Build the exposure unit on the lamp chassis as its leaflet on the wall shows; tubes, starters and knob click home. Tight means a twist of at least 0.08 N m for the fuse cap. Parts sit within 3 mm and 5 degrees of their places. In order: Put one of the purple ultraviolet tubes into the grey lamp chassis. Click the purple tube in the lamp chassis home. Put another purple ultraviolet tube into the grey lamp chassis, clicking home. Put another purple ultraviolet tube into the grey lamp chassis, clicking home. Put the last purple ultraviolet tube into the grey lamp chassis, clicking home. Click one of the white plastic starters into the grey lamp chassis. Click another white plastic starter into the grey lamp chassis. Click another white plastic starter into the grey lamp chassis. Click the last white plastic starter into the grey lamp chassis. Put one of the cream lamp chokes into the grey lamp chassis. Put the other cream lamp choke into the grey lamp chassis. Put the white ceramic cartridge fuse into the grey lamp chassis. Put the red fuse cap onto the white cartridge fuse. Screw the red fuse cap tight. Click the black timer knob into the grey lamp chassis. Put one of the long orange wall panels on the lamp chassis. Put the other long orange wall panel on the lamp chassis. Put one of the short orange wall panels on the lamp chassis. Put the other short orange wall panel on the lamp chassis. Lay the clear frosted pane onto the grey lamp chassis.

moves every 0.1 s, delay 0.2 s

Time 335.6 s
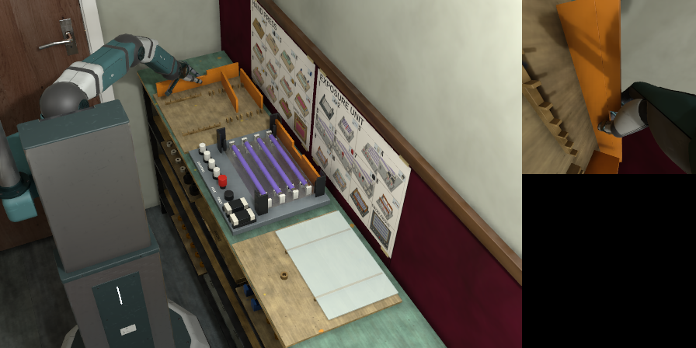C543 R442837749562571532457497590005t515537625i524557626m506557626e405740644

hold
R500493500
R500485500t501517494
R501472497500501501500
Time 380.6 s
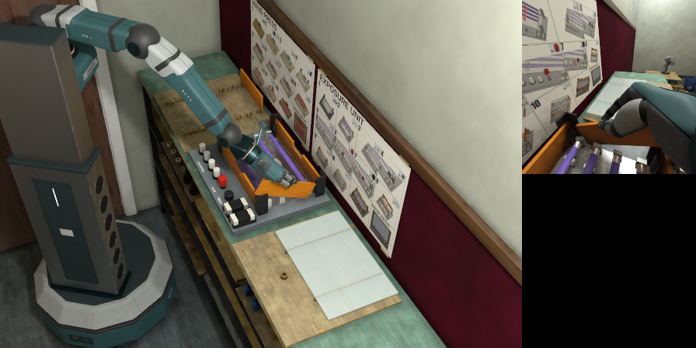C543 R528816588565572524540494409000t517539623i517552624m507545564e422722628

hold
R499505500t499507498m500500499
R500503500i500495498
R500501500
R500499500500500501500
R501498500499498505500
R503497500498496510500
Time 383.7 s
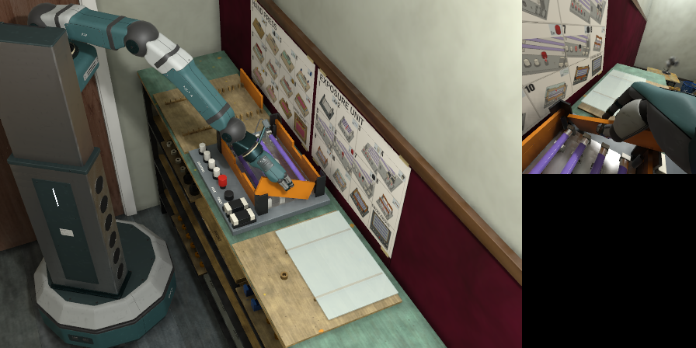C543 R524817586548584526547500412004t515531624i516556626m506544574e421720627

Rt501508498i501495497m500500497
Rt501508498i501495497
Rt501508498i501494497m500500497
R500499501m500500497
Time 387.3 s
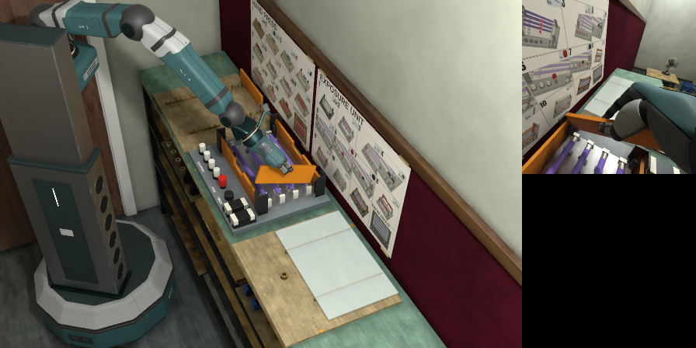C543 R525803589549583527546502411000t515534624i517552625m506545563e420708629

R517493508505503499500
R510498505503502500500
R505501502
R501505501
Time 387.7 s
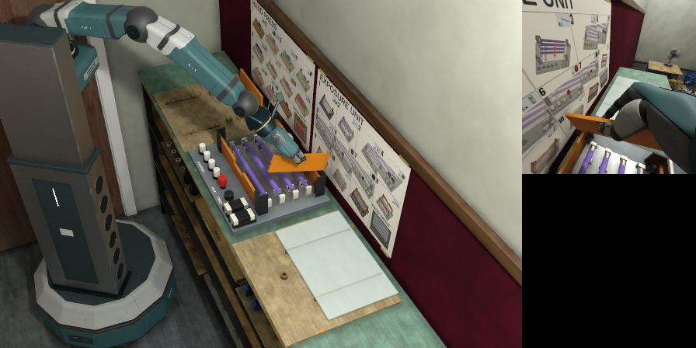C543 R534798593551580532542509410000t515534624i517552625m506545563e422711631

R498508499
R496510498
R493512497
R491513496499500501500
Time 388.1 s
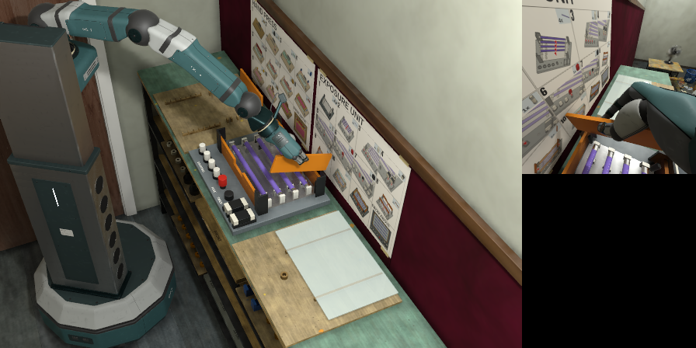C543 R535799594551579533542510410000t515534624i517552625m506545563e422714631

R491514496
R492514497500500502500
R493512497
R495507497
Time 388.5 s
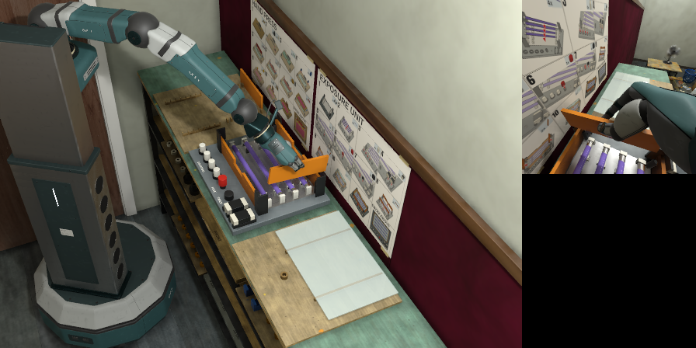C543 R532805592551580532542510410000t515534624i517552625m506545563e422715630

R498497499
R501489501
R502487501
R502491501
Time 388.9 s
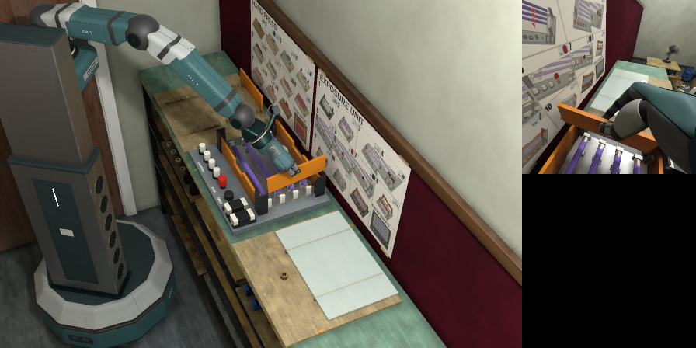C543 R530808591550581532541511410000t515534624i517552625m506545563e422716630

R501494501
hold
R500499500
hold
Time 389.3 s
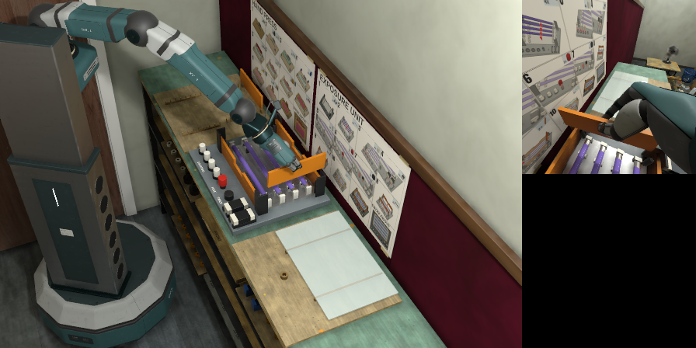C543 R531804592550581532541511410000t514534624i517552625m506545563e421713630

hold
hold
R495501498499501497500
R490503496499503494500
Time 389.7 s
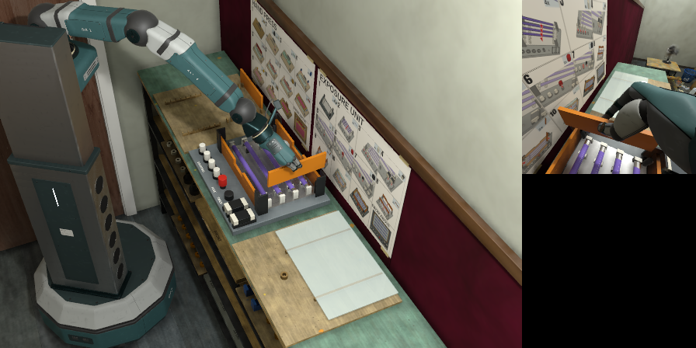C543 R531804592550581532541511410000t514534624i517552625m506545563e421713630

R486507494499504492500
R484509493499504491500
R487510495500503493500
R493508497500502496500
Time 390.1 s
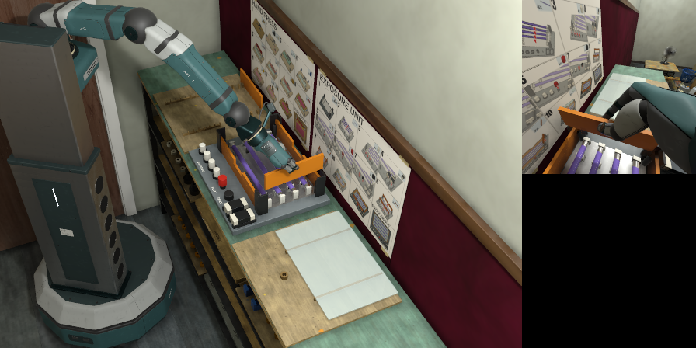C543 R527805590556577530539507408000t514534624i517552625m506545563e421711629

R497505499
R499502500
R500500500
hold
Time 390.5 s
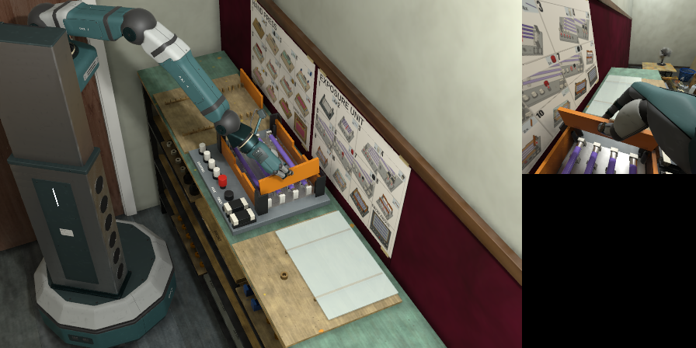C543 R524808588562573527536504407000t514534624i517552625m506545563e420711628

hold
R501500499
R503501497
R504503496
R504504495
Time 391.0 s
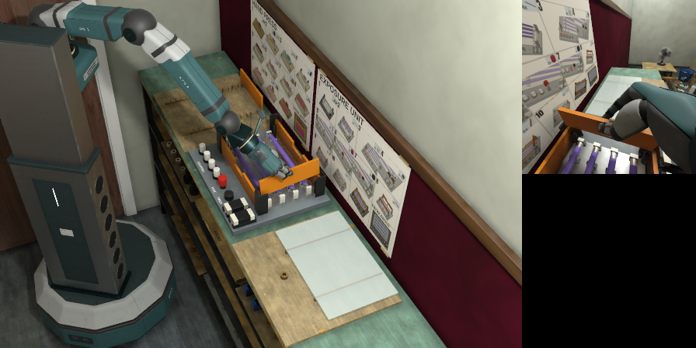C543 R524808588562573527536504407000t514534624i517552625m506545563e420711628

R502506497500501500500
R501506498
R499507499
R498505499
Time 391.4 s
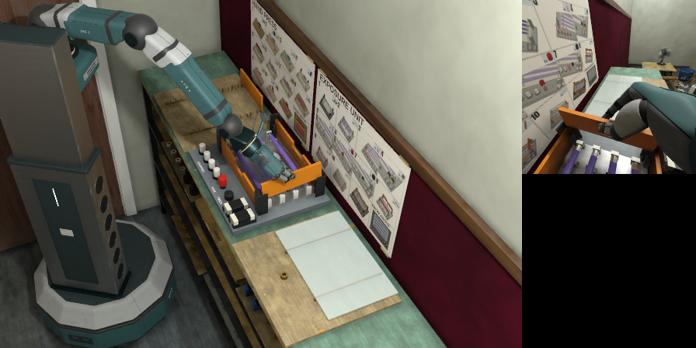C543 R526810587563573527536504407000t514534624i517552625m506545563e421715628

R498504499
R498504499
R499506499
R500508500
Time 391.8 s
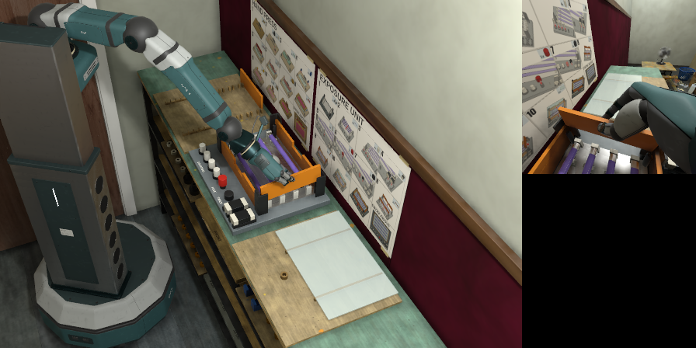C543 R525813586563573527536504407000t514534624i517552625m506545563e421717627

R500509500
R500508500
R501506500
R500505500
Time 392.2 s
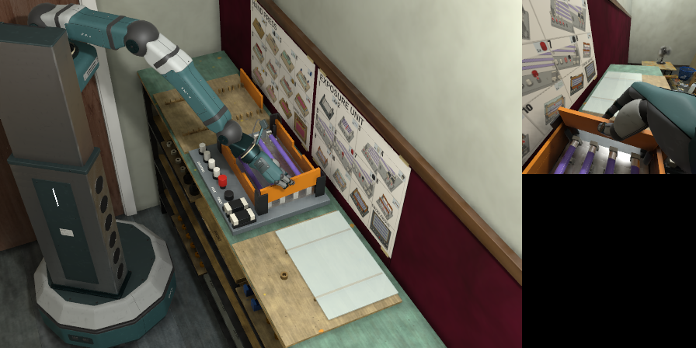C543 R525816586563573527535504407000t515534624i517552625m506545563e421719627

hold
hold
hold
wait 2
R500503501
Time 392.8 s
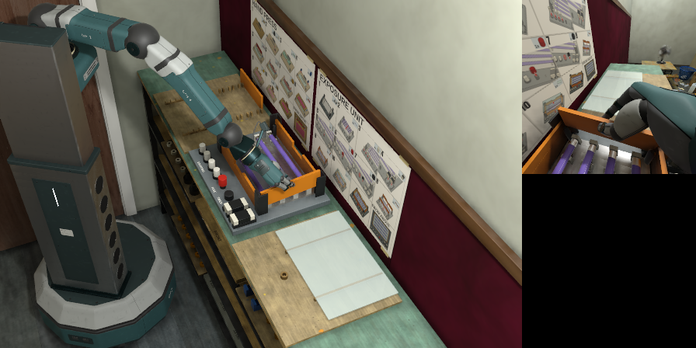C543 R526818586563573527535504407000t515534624i517552625m506545563e421721627

R500507501499500499500
R500513501499499498500
R501516502
R500517502
R501514501
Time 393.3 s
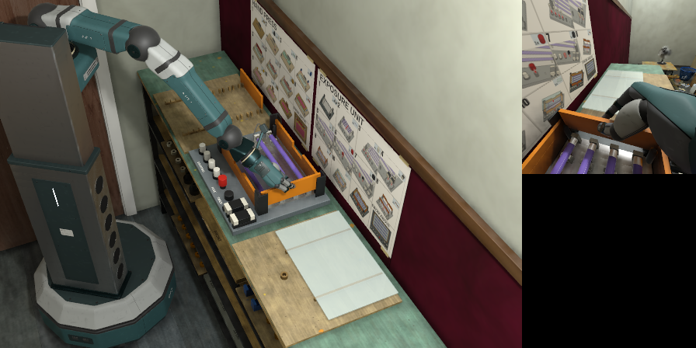C543 R526821586563573526536502407000t515534624i517552625m506545563e421724627

R501510501
R500506501
R500502501
hold
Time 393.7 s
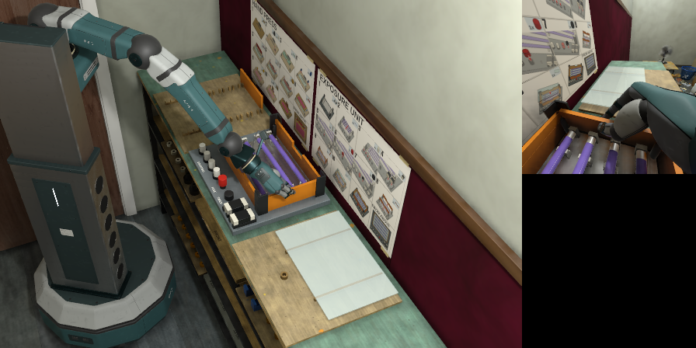C543 R526827587564573526536502407000t515534624i517552625m506545563e422731627

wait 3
Rt501504499i501496499
Rt500499500i500499500
Rt500498500i500502500
R500501500t500496500i500504499
Rt500496500i499504499
Rt500499500
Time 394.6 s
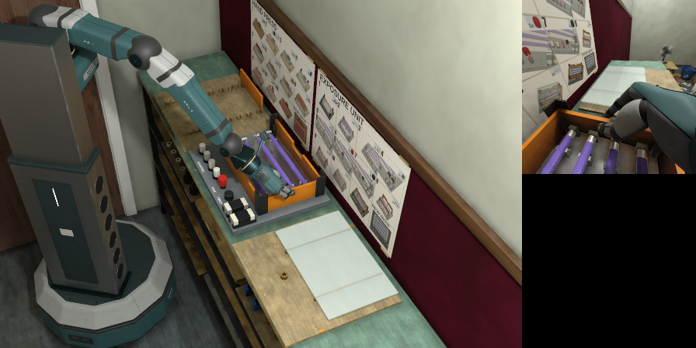C543 R526827587564572526536502407001t515533624i516554626m506545563e422731627

Ri499505500m500500502
Ri499505501m500499507
R500496500m500499505
R499489500m500498505
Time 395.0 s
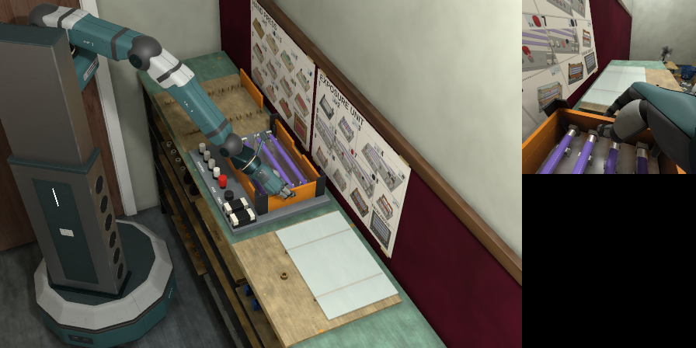C543 R526827587564572526536502407006t515531624i516559625m506545563e422731627

R497481506499498500500m500498504
R494474514497496501500
R490474526495494501500m500500502
R486481538494491502500m500501502
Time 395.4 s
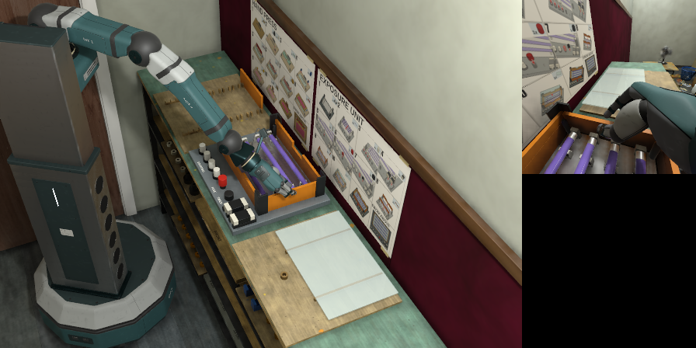C543 R526823588564573526537502407006t515531624i515563626m507542570e422726627

R483490547493489503500t500500501
R481496552492487504500
R480499554491486503500m500501501
R480499555491486503500
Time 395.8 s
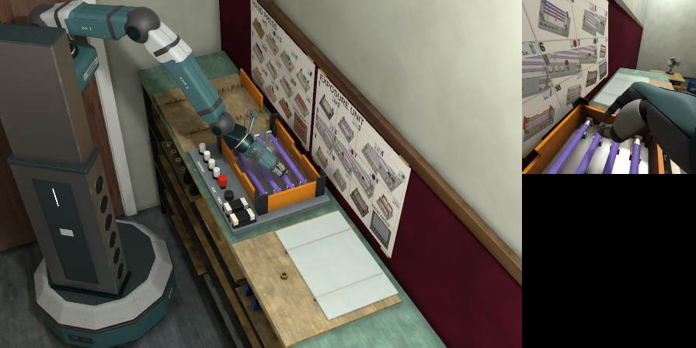C543 R520815602559576527548495412007t515531624i515563626m507543573e422710633

R481500556492486503500
R481500556491485502500
R481500556491485502500
R482500557491485502500
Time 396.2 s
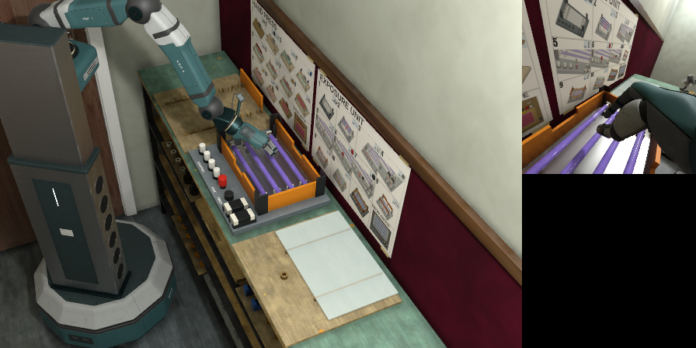C543 R511815624550582528564486425007t515531625i515563626m507543574e422701641

R484500557491484501500
R485500558491484501500
R488500558492484501500
R490500558492483501500
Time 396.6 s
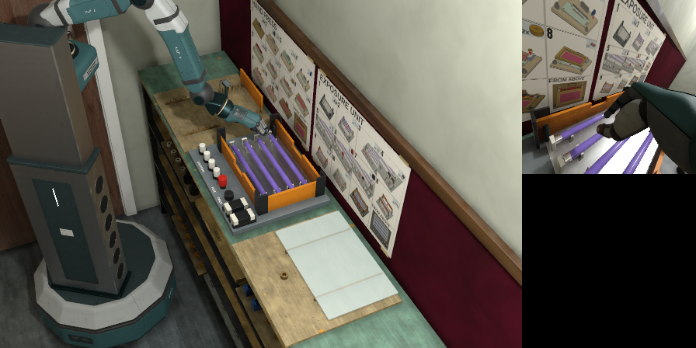C543 R503815646542587526580479443007t515531625i515563626m507543574e422696652

R492500558491483500500
R493499558492483500500
R494500559492483499500
R495500559492483499500
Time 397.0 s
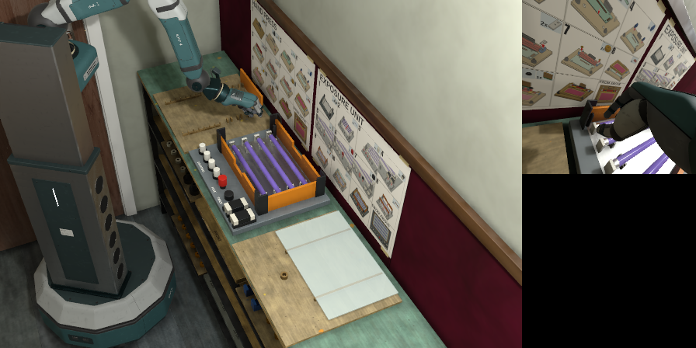C543 R498815670535591524591473467007t515531625i515563626m507543574e422693663

R496500559492483499500
R496499559492483498500
R496500559492483498500
R496500559492483497500
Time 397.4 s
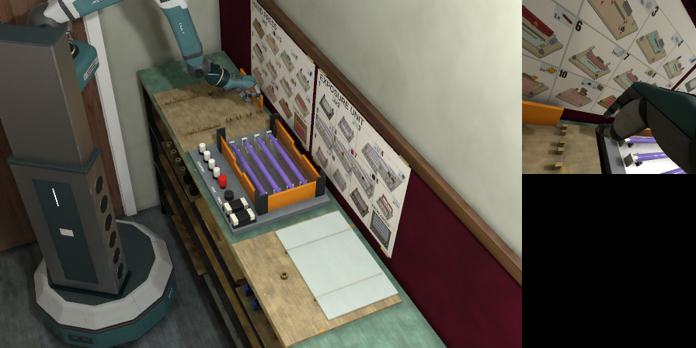C543 R496815693531593520595470494007t515531625i515563626m507543574e421693676

R495500558492484497500
R495501557493484497500
R496505551494486497500
R496510540495489498500
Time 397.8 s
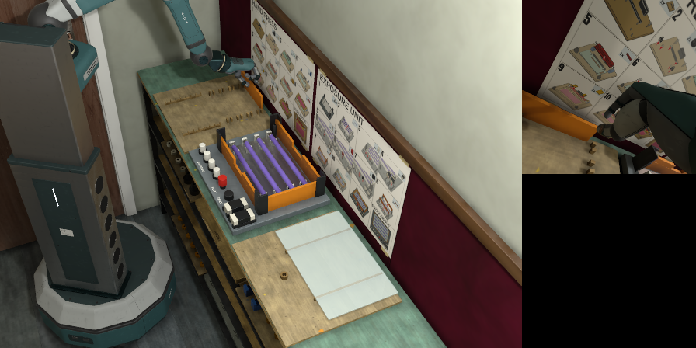C543 R494815717530594516592467521007t515531625i515563626m507543574e419694688

R497512526497493498500
R498511512
R499508504
hold
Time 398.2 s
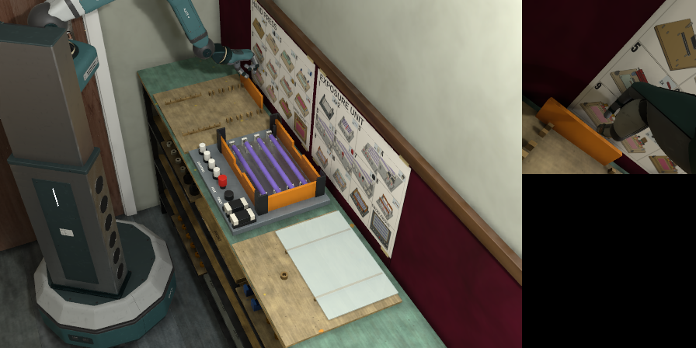C543 R493819734531594513586466538007t515531625i515563626m507543574e418699697

hold
hold
hold
hold
R500503500
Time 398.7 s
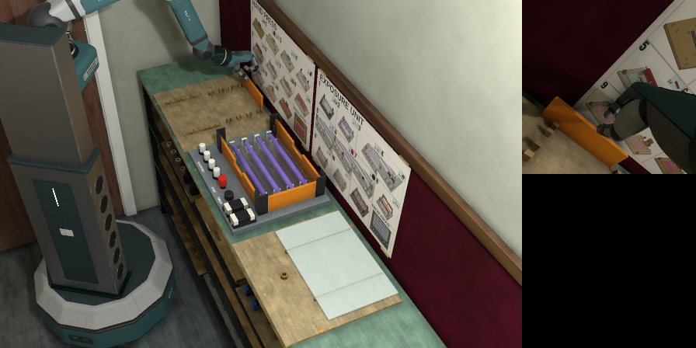C543 R493821735531594514586466539007t515531625i515563626m507543574e419701697

R501507500
R501513500
R501516500
R500516500
R500515500
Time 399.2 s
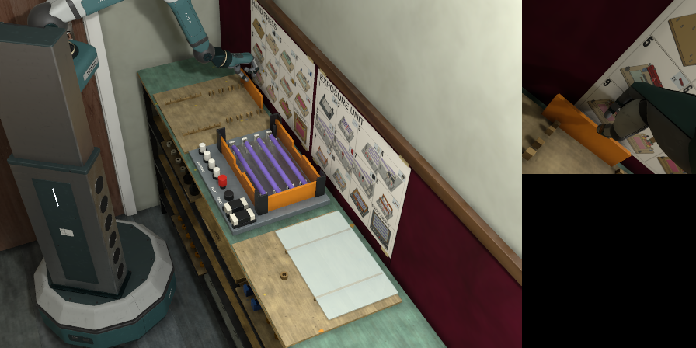C543 R493824735531594514586466539007t515531625i515563626m507543574e419704698

R500511500
R500507500
hold
hold
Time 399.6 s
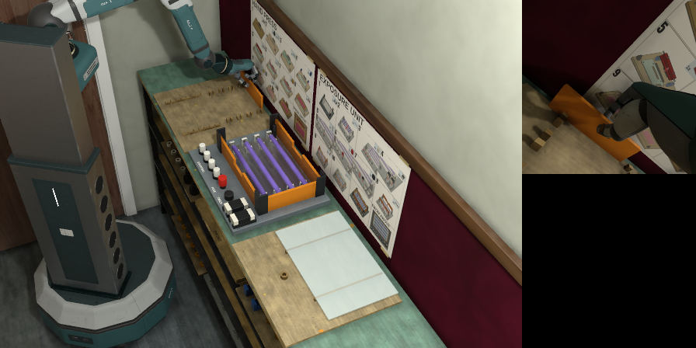C543 R493830735531594514586466539007t515531625i515563626m507543574e421710698

Rt501506500i501494500
hold
Rt501506500i501494500
Rt500506500i501494500
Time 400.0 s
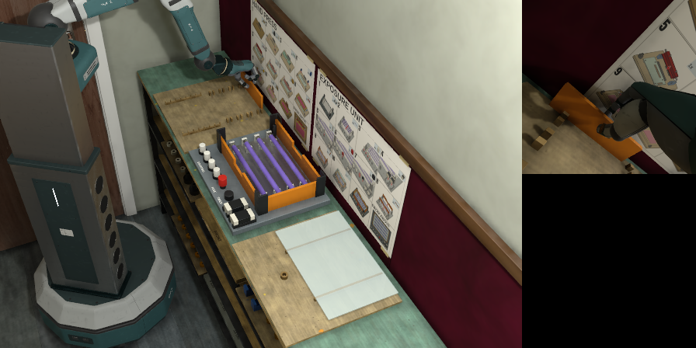C543 R493831735531594514586466539005t515532625i515561626m507543574e421710698

Rt500503499i500496499
Rt500506497i501492497m500500498
Rt501509496i502490496m500500497
Rt501510496m500500497
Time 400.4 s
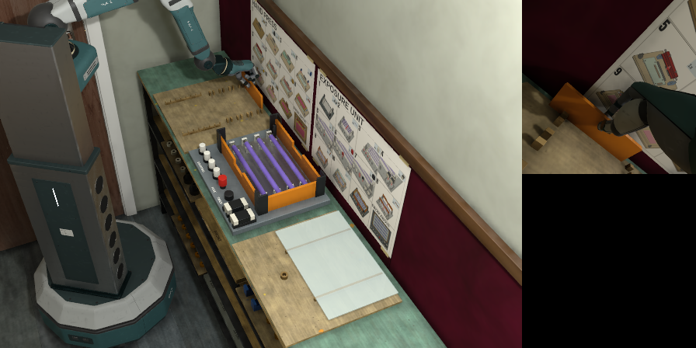C543 R493830735531594514586466539000t515537625i516557627m507543574e421710698

Rt501511497m500500497
Ri501491497m500500497
Rm500500497
hold
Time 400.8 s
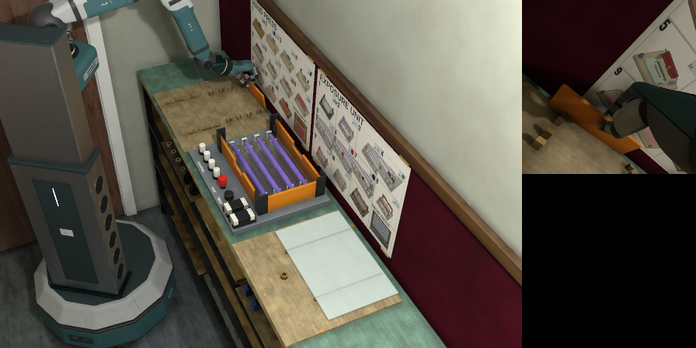C543 R493831735531594514586466539000t515537624i517555626m507544570e421710698

R500497500m500500497
R500494500
R500489499m500500497
R499484499
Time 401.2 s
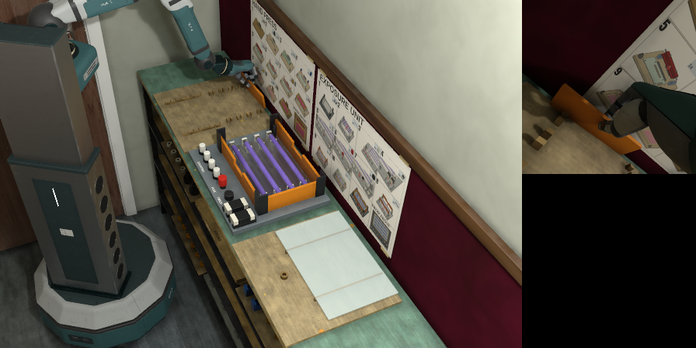C543 R493830735531594514586466539000t515537624i516556626m507544567e421710698

R496477498m500501498
R493473498
R492470497
R492470496
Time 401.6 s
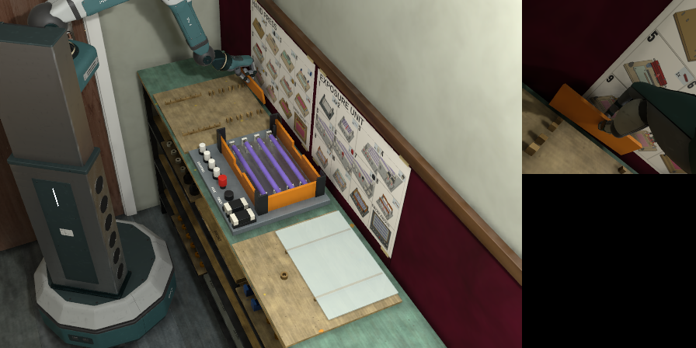C543 R492824734532594514586466539000t515537624i516556626m507544564e419704698

R493475497
R495482498
R498490499
hold
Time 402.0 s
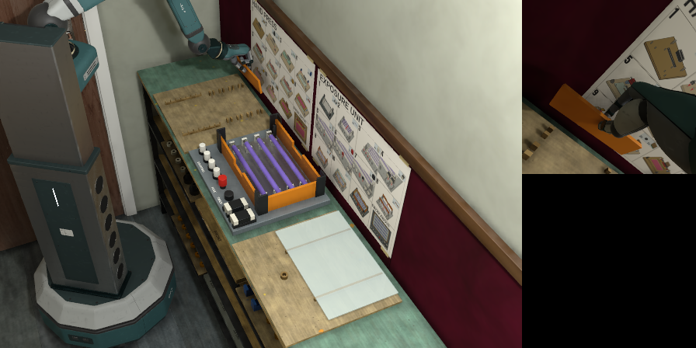C543 R489812733532594514586466539000t515537624i516556626m507545563e415692696

R500500500
hold
hold
hold
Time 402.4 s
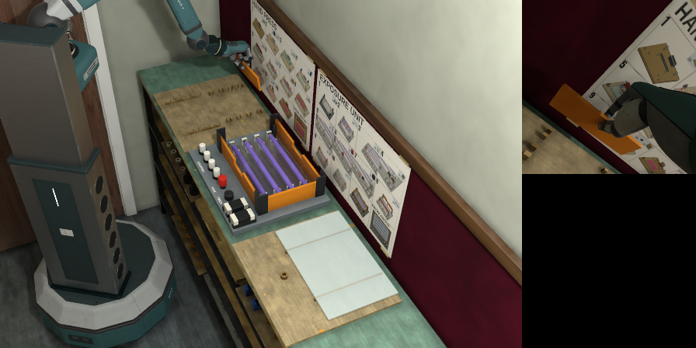C543 R489809733531594514586466539000t515537624i516556626m507545563e414690695

R498498500498499499500
R495497500497497498500
R491497499494495497500
R487498499491492495500
R485498499489490494500
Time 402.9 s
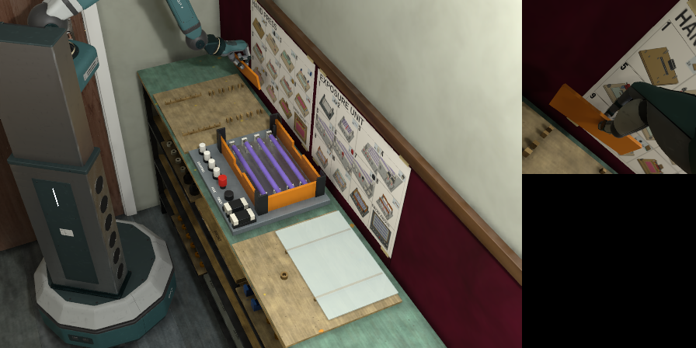C543 R487809732533594512584465542000t515537624i516556626m507545563e414689695

R483499499488489493500
R482500499488489493500
R482501499488489493500
R483501499488490493500
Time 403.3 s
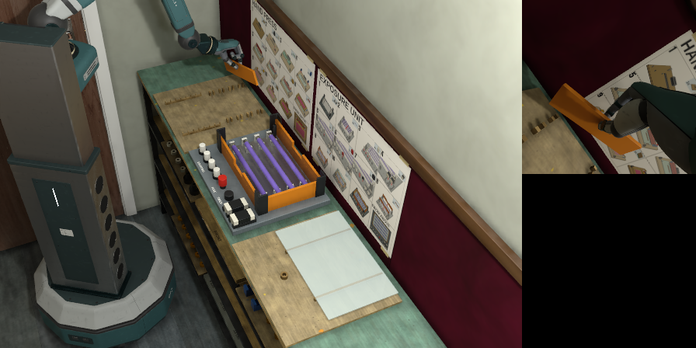C543 R481808731541591502573466559000t515537624i516556626m507545563e412687696

R483501499488490492500
R482501499488490492500t502510497m500500499
R482501499488490492500
R483501498488490492500
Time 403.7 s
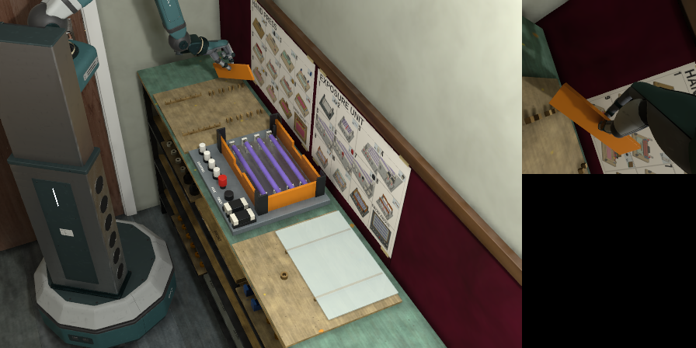C543 R474808730551586493559471575000t515537624i516556626m507545563e410685698

R483501498488490492500
R482501498488490492500
R482501498488490492500
R483501498488490492500
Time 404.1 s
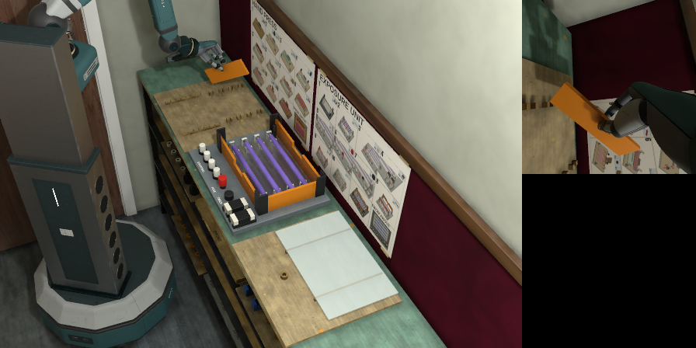C543 R467808729562577488544479587000t516537625i516556626m507545563e409685700

R483502498489490492500
R483505498489490492500
R484509498489491492500
R487514498491493493500
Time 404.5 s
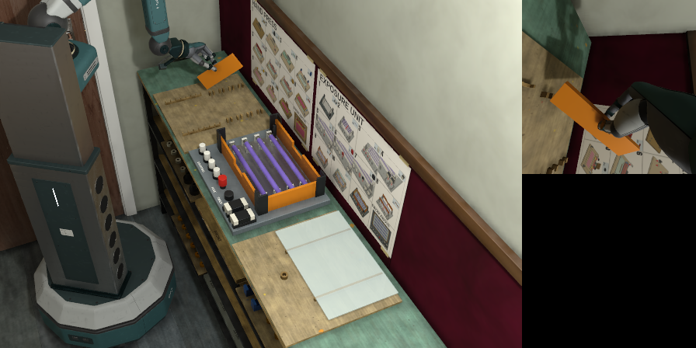C543 R460809728573567485528490595000t516537625i516556626m507545563e408685702

R491517499494495495500
R495515500497497497500
R499512500
R507509498499501500500
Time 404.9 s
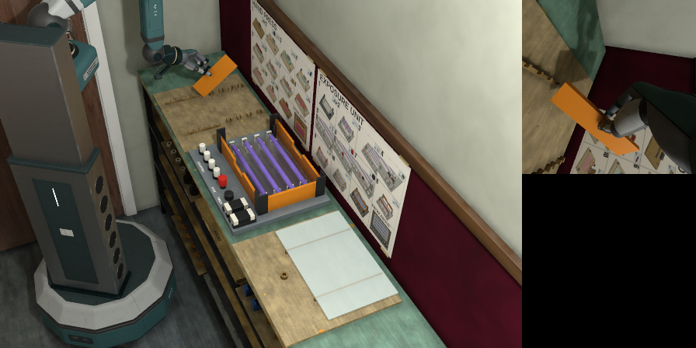C543 R456814728580558486518499598000t516537625i516556626m507545563e409691706

R515507497500502500500
R519507497500503500500
R519508497500503500500
R517509497
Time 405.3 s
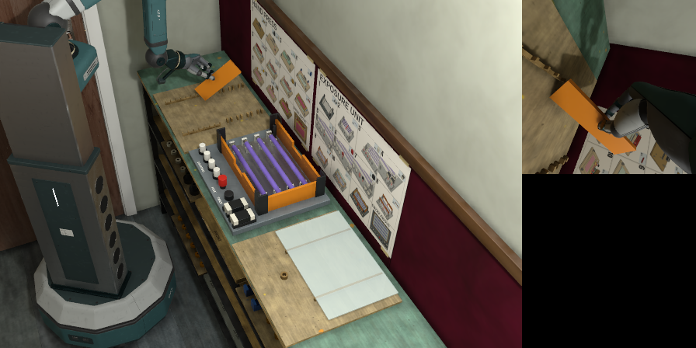C543 R459818727580557484519500598000t516537625i516556626m507545563e412696706

R516510498500502500500
R516511498500502501500
R516512498500502500500
R515513498500502500500
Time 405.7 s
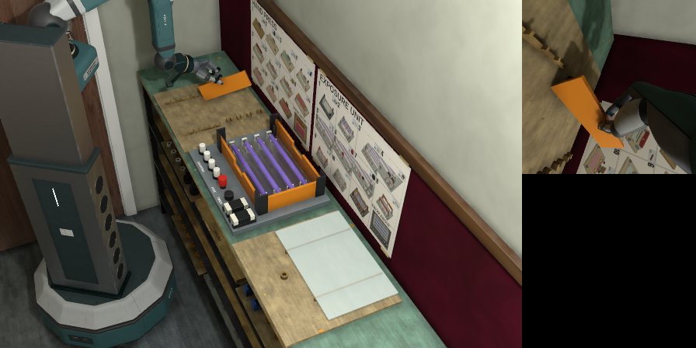C543 R467822726580557481523500597000t516537624i516556626m507545563e415700704

R513515498500502500500
R511516498
R509515498500501500500
R506506499
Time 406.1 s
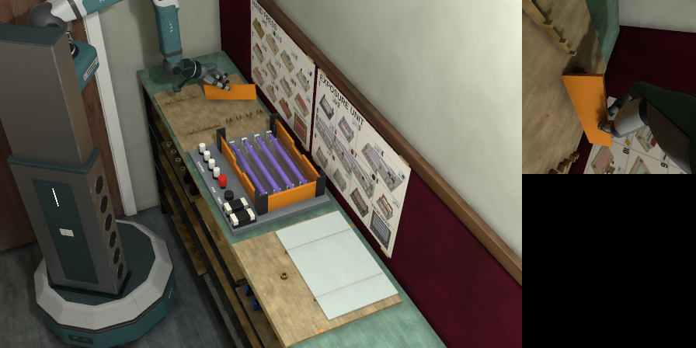C543 R473828725579558479525500597000t516538624i516556626m507545563e417706703

R502495500
R500488500
R500485500
R500490500
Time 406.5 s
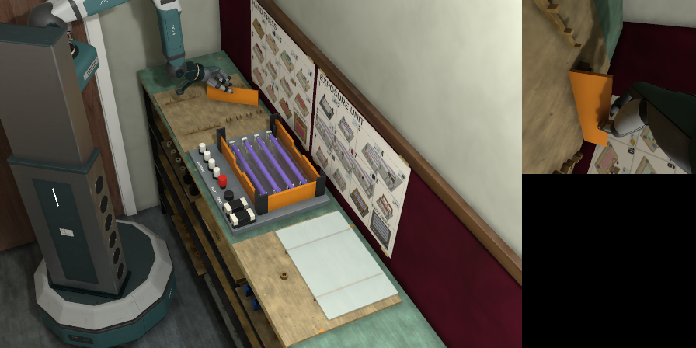C543 R475829725579558478526500596000t516538624i516556626m507545563e418709702

hold
hold
hold
hold
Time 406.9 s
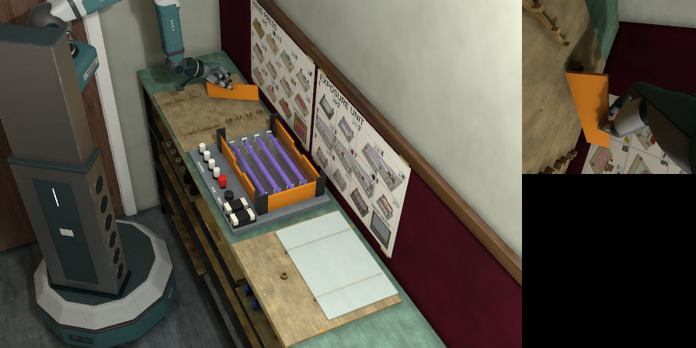C543 R475826725579558478526500596000t516538624i516556626m507545563e418705702

R502495494501502500500
R505490488502503500500
R509483480502506500500
R513477472503508499500
